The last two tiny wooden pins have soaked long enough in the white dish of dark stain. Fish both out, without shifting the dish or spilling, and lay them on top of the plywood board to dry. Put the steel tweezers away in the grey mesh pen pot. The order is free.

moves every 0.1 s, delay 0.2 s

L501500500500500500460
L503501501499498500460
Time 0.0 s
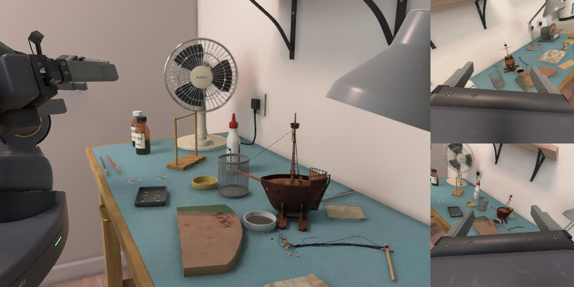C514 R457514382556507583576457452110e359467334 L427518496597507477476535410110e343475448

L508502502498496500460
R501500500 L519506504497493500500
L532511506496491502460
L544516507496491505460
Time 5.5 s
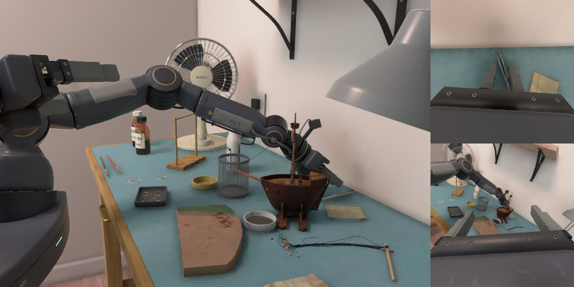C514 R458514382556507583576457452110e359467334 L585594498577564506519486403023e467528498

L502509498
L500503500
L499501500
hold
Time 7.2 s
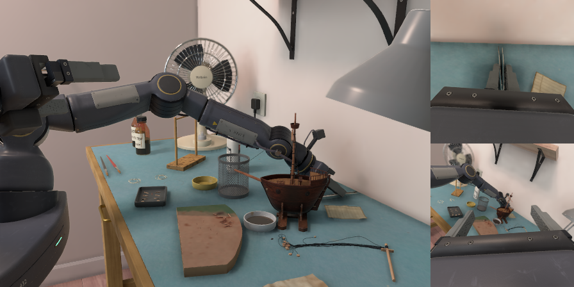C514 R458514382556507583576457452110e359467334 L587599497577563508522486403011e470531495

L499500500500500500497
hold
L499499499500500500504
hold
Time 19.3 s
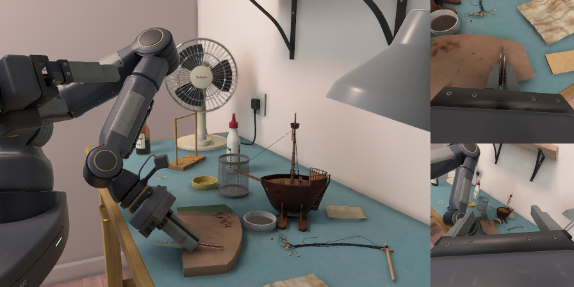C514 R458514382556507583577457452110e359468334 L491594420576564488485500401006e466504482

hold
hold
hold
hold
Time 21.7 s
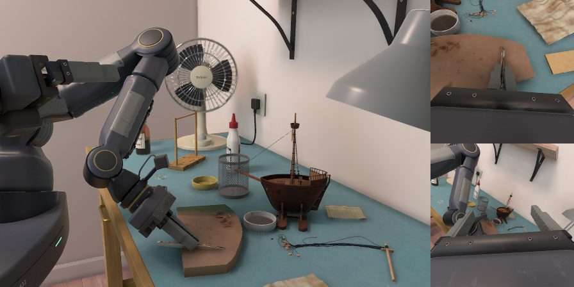C514 R458514382556507583577457452110e359468334 L491594421576564488485500401006e466504482

hold
hold
hold
hold
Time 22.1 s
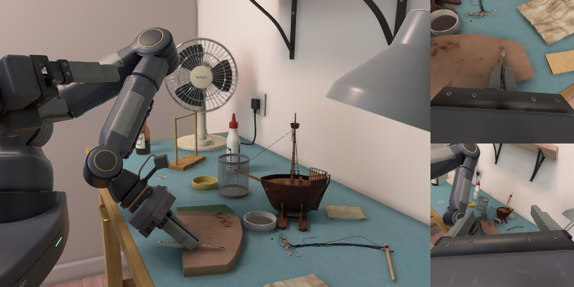C514 R458514382556507583577457452110e359468334 L491594421576564488485500401006e466504482

hold
hold
hold
hold
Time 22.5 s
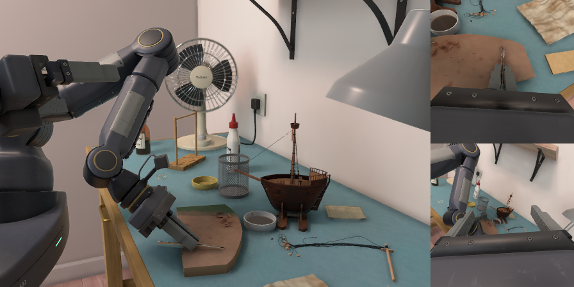C514 R458514382556507583577457452110e359468334 L491594421576564488485500401006e466504482

hold
hold
hold
hold
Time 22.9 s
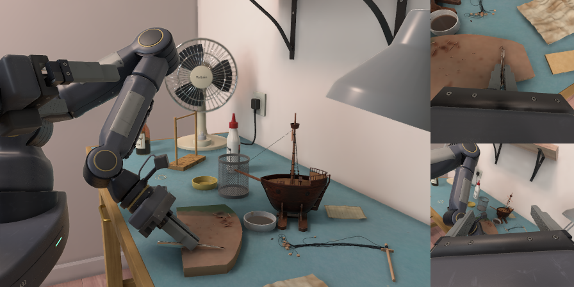C514 R458514382556507583577457452110e359468334 L491594421576564488485500401006e466504482

hold
hold
hold
hold
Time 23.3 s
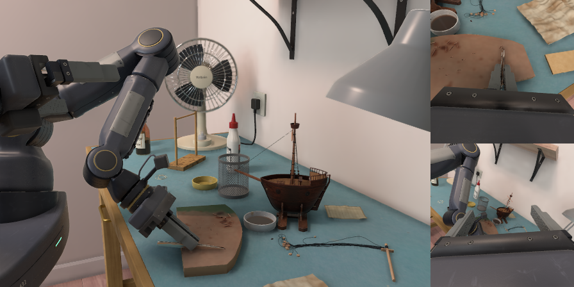C514 R458514382556507583577457452110e359468334 L491594421576564488485500401006e466504482

L499496500
L500493501
L502487502
L503484505501501501500
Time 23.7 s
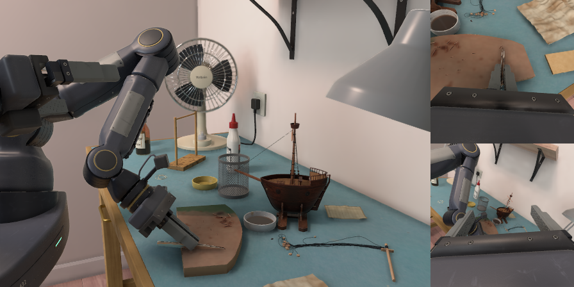C514 R458515382556507583577457452110e359468334 L491594421576564488485500401006e466504482

L505486508504503504500
L508489511506505507500
L511492514508506509500
L513493517508507510500
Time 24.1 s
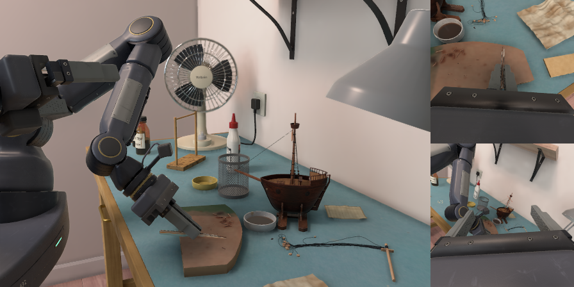C514 R458514382556507583577457452110e359468334 L492589423574566488483502401006e460496485

L513493518508507511500
L513493518508507511500
L513493518508507510500
L513493518508507510500
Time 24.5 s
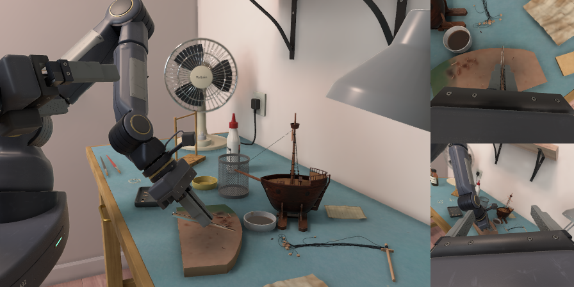C514 R458514382556507583577457452110e359468334 L498586429562578490473510404006e449485489

L513493518508507510500
L513492518508507510500
L513493519508507510500
L513494518508507510500
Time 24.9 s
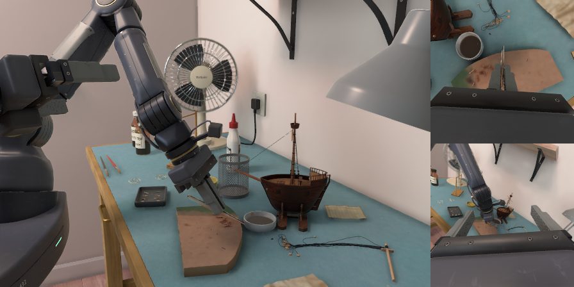C514 R458514382556507583577457452110e359468334 L504583437550587494462516409006e443480489

L513495518508507510500
L514496519508507510500
L514500518509507510500
L514505516509506509500
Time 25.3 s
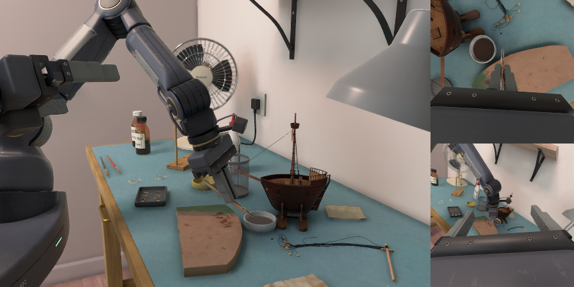C514 R458514382556507583576457452110e359468334 L511580445534594501449520416006e446484492

L512511511508505506500
L509513509506503503500
L505512505504502501500
L501509502
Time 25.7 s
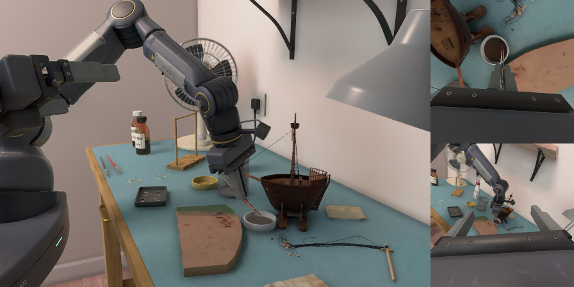C514 R458514382556507583576457452110e359468334 L517583451524597509441522423006e451488491

L499505500500500500500
hold
hold
hold
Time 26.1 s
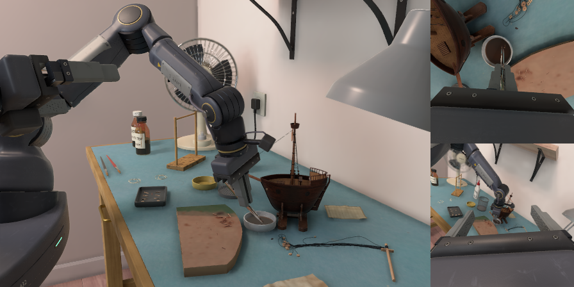C514 R458514382556507583576457452110e359468334 L518587452523597512439524425006e454491490

L499502499
L499504498
L499505499
L499504499
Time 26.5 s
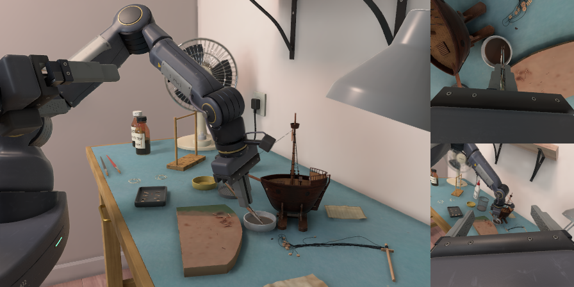C514 R458514382556507583576457452110e359468334 L518587452523597512439524424006e454491490

L499503500
L499502500
hold
hold
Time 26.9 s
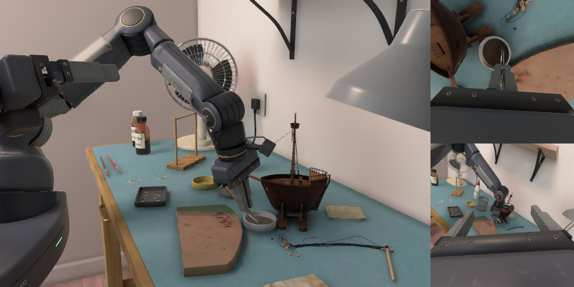C514 R458514382556507583577457452110e359468334 L518590452523597512439524424006e455492490

hold
L499499500500500500497
hold
hold
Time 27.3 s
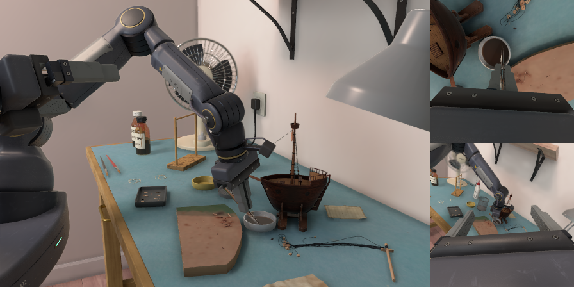C514 R458514382556507583577457452110e359468334 L518590452523597512439524424006e455492490

L499500500500500500508
hold
L499499500500500499508
hold
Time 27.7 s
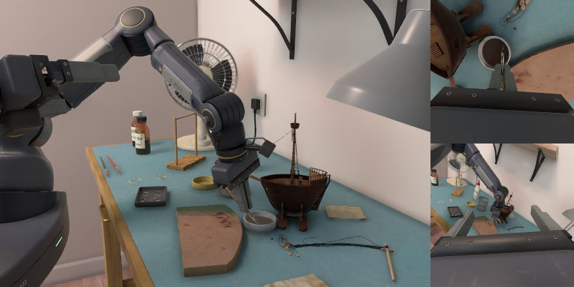C514 R458514382556507583577457452110e359468334 L518590452523597512439524424004e455492490

L499499500500500500500
hold
hold
hold
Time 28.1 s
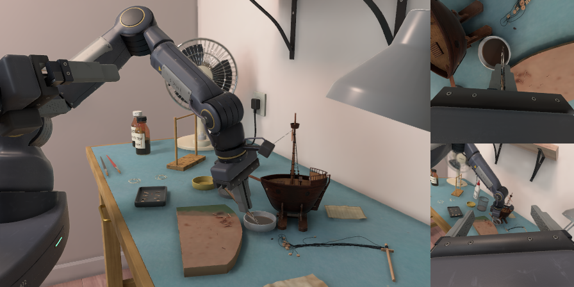C514 R458514382556507583576457452110e359468334 L518590452523597512439524424005e455492490

hold
L499494500
L498487500
L495479498499499498500
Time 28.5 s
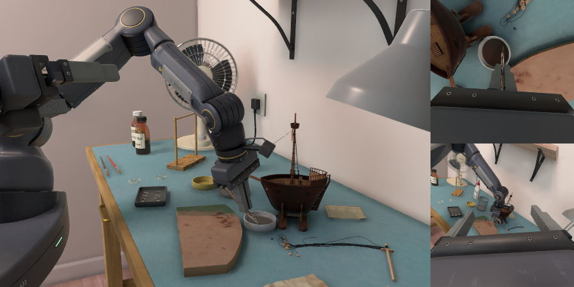C514 R458514382556507583577457452110e359468334 L518590452523597512439524424005e455492490

L491476496497498497500
L487484491494496493500
L484496486490493489500
L482503483489492487500
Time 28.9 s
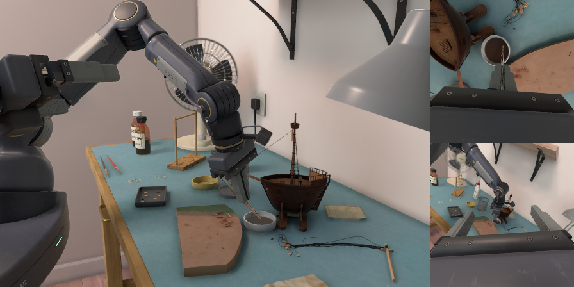C514 R458514382556507583577457452110e359468334 L516583451525596511441524423005e451488491

L480504483488492487500e486487499
L480503483488492487500e488488497
L480504483488492487500e492491495
L479504483488492487500e497496497
